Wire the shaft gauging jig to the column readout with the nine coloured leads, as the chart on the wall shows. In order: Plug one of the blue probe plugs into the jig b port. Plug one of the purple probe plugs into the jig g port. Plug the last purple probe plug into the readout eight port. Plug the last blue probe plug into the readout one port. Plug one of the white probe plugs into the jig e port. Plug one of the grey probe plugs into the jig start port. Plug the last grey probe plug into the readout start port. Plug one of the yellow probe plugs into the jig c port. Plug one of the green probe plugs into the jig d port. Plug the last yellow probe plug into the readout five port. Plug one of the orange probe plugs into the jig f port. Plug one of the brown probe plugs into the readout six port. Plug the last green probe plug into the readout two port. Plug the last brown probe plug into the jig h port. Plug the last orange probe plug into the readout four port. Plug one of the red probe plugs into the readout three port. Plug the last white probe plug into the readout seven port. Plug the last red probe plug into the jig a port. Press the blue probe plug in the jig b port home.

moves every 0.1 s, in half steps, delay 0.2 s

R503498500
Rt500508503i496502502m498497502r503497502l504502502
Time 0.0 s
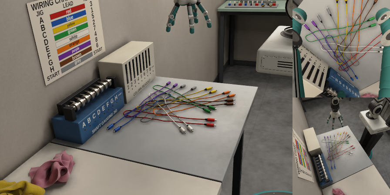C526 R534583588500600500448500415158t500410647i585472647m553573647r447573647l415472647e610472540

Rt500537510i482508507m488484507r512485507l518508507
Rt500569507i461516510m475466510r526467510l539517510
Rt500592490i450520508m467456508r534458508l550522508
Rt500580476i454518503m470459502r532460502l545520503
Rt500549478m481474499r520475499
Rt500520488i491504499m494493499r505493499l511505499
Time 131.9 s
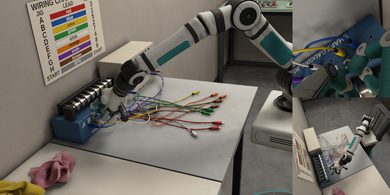C526 R444646519444579525427439532035t500528600i526492608m514519646r485519646l474491608e575557519

R571484509495454484500
R571488512497452485500
R570492513499450484500
R573494516501448486500
R575496517501446486500
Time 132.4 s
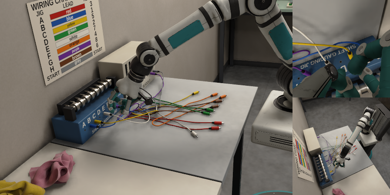C526 R463642520451587501413451502035t500528600i526492608m514520646r485519647l474491608e589548526

R578498520503444487500
R580500521504440488500
R580500521504438488500
R579502522504438491500
R576504523505438494500
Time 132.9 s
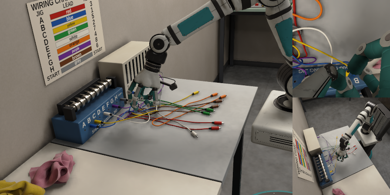C526 R483642524466592482419462455035t500528600i526492608m514520646r485519647l474491608e599543530

R575504524505438494500
R573504526504438495500
R571506526502436497500
R569508525502436497500
R567508524501436498500
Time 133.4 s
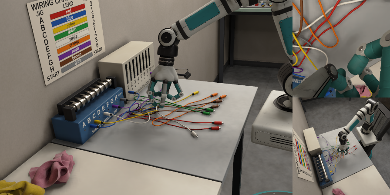C526 R504643530485594471456467416035t500528600i526492608m514520646r485519647l474491608e605542532

R565508524500436500500
R562510525498436499500
R559512525497436498500
R556514525494436498500
R552516524494436498500
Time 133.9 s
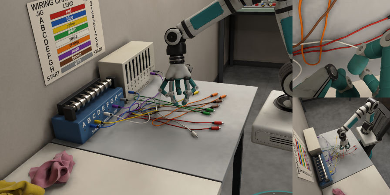C526 R522646536504594467512467406035t500528600i526492608m514520646r485519647l474491608e607541534

R549516525492436497500
R545518524492436494500
R542522524492438491500
R533528523492442491500
R527532521493450490500
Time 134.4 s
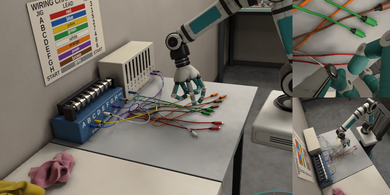C526 R534650542524592469557461428035t500528600i526492608m514520646r485519647l474491608e604542535

R518536516493470490500
R510536513494490491500
R507524508
hold
hold
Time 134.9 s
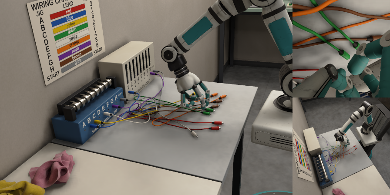C526 R541660547543586474574450455035t500528600i526492608m514520646r485519647l474491608e593547539

hold
R500510500500502500500
R500520500500504500500
R502522501
R503516500500502503500
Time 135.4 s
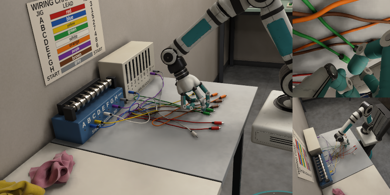C526 R541662547543586474573450454035t500528600i526492608m514520646r485519647l474491608e591547539

R503508500
hold
hold
Rm495493500r505494500
Rm492489495r509489495
Rm490486491r510487491
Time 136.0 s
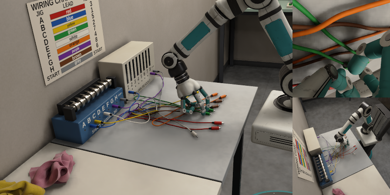C526 R540665547542587473573450453035t500528600i526492608m514520646r485519647l474491608e591548540

Rm490487491r510487491
Rm488489490r513489490
Rm485492490r516493490
Rm482495489r518495490
R502500501m481497490r517497491
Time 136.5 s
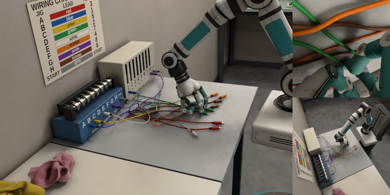C526 R541665547542587473573450453019t500528600i526492608m511507642r489506642l474491608e591548540

hold
hold
hold
R513490493498502499500
R524482485500504497500
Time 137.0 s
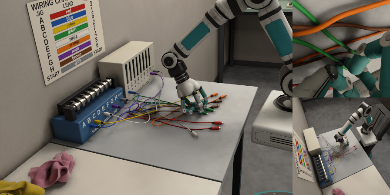C526 R540665547542587473573450453018t500528600i526492608m511505641r489504641l474491608e591548540

R537478475498506496500
R544478468497508498500
R547480465495510496500
R548480466496510495500
R548482466496510495500
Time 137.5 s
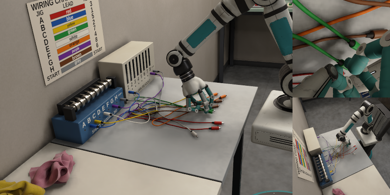C526 R548661540542585470570448450018t500528600i526492608m511505641r489504641l474491608e600544536

R546480467497510498500
R527466478500508500500
R507450490504510505500
R494442495510526510500
R486440495511542511500
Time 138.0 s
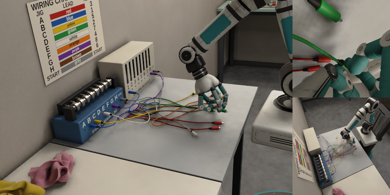C526 R558654532541584465564446445018t500528600i526492608m511505641r489504641l474491608e613540532

R479444491513550510500
R473454492512554507500
R468464493512556507500
R463470492511556506500
R459474491510554503500
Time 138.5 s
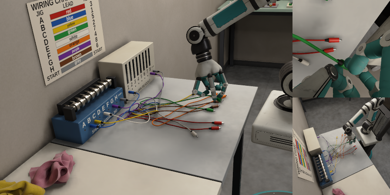C526 R552640530518591463538459417018t500528600i526492608m511505641r489504641l474491608e630539527

R453476492509554502500
R449480491509556502500
R449484491507556500500
R444488490506554499500
R440492492504554501500
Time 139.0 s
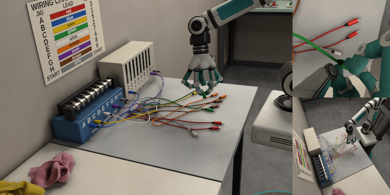C526 R538634528498595469491469405018t500528600i526492608m511505641r489504641l474491608e632539527

R438496493504556501500
R438496493503556500500
R433498492500554500500
R432502493499554502500
R430506492498554503500
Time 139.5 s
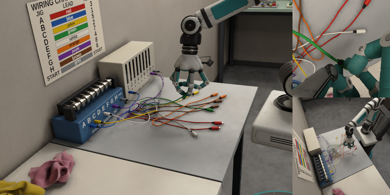C526 R522633526486596476449473419018t500528600i526492608m511505641r489504641l474491608e626539528

R428506493499554504500
R426508494499552504500
R425512496498552506500
R424516495497552508500
R422518496498550509500
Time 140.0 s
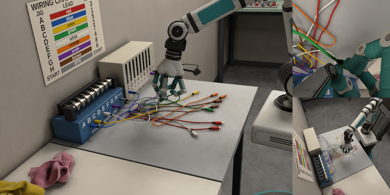C526 R502635524475596486416471453018t500528600i526492608m511505641r489504641l474491608e614540529

R421520495498548509500
R420522496499548512500
R420524499500548513500
R419526501500548513500
R418532502502546514500
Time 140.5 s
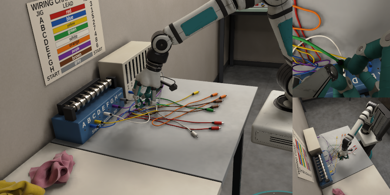C526 R477641523463593500407463501018t500528600i526492608m511505641r489504641l474491608e593546526

R418536505505542514500
R424536507505532514500
R432534511503520512500
R449528514503510510500
R469520514504504508500
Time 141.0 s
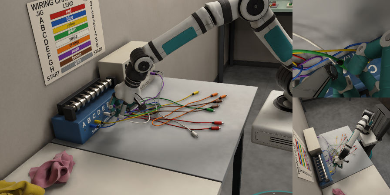C526 R454651525456588517418453532018t500528600i526492608m511505641r489504641l474491608e574557523

R487510507
hold
hold
hold
hold
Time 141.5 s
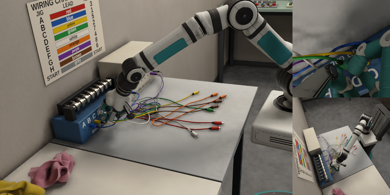C526 R448655527453586520421449534018t500528600i526492608m511505641r489504641l474491608e571560523

R499496504500502500500
R495496506498504499500
R494496505
R495498504
R496498505
R496496505500500503500
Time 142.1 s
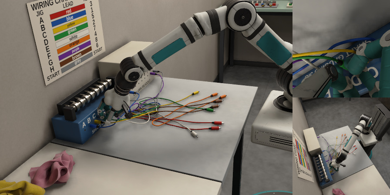C526 R446655528454587520421450535018t500528600i526492608m511505641r489504641l474491608e569561523

R494494505494502511500
R490494507488502519500
R489494511486502522500
R487496510487502523500
R487496507506500512500
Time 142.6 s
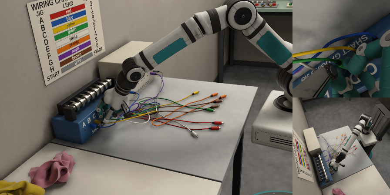C526 R444654529446582515427444540017t500528600i526492608m511501638r489501638l474491608e571560525

R489496504524500498500
R489496501534500491500
R489496501536500490500
R488496503532500491500
R489496504524500495500
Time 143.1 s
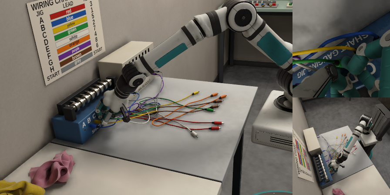C526 R442654530447579531426439528017t500528600i526492608m511497636r488498636l474491608e568563521

R491496506503500502500
R492496507486500509500
R493496510479500511500
R493496510479500511500
R494496508487500507500
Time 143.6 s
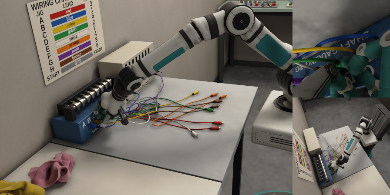C526 R441654530445578531427438529018t500528600i526492608m511497636r489497635l474491608e567563521

R496496505
R508496499
R520496493
R518496493m481502493r517502495
R510496497m480498490r517498491
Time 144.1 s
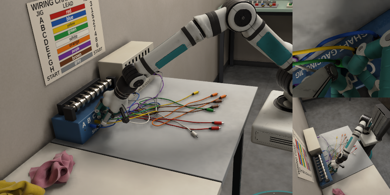C526 R443654529443578526429437532017t500528600i526492608m511502639r489501639l474491608e570561522

Rm480495488r517495490
hold
Rm497503498r500504500
Rm503508500r497508500
Rm501509500r499509500
Rm501509500r499509500
Rm504510502r496511503
